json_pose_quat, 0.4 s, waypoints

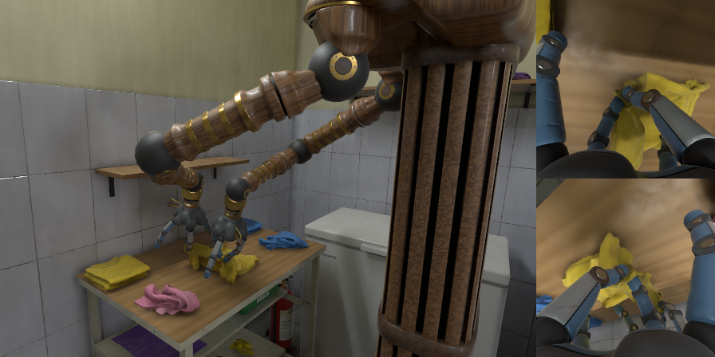R 554 87 103, 28 -8 -96, 94 25 25, 2, tips 0 -7 180, 115 0 177, 0 14 180, -115 0 177. L 753 89 103, 24 -10 -96, 76 -60 25, 1, tips 0 6 180, 115 0 177, -1 -15 179, -123 0 175. Base. Camera -196 890 592, 57 -81 -17, -82 -58 3
{"right": {"position": [0.554, 0.087, 0.103], "rotation": [0.134, 0.610, 0.779, 0.054], "gripper": 0.002, "thumb": [0.000, -0.007, 0.180], "index": [0.115, 0.000, 0.177], "middle": [0.000, 0.014, 0.180], "ring": [-0.115, 0.000, 0.177]}, "left": {"position": [0.753, 0.089, 0.103], "rotation": [0.101, 0.890, 0.437, 0.086], "gripper": 0.001, "thumb": [0.000, 0.006, 0.180], "index": [0.115, 0.000, 0.177], "middle": [-0.001, -0.015, 0.179], "ring": [-0.123, 0.000, 0.175]}, "base": [0.000, 0.000, 0.000]}

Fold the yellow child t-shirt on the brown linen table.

{"right": {"position": [0.555, 0.119, 0.086], "rotation": [0.115, 0.613, 0.779, 0.060], "gripper": 0.000, "thumb": [0.000, 0.003, 0.174], "middle": [0.000, 0.000, 0.172]}, "left": {"position": [0.755, 0.125, 0.082], "rotation": [0.096, 0.887, 0.446, 0.072], "gripper": 0.000, "thumb": [0.000, -0.004, 0.174], "middle": [0.000, -0.002, 0.172], "ring": [-0.128, 0.000, 0.171]}}
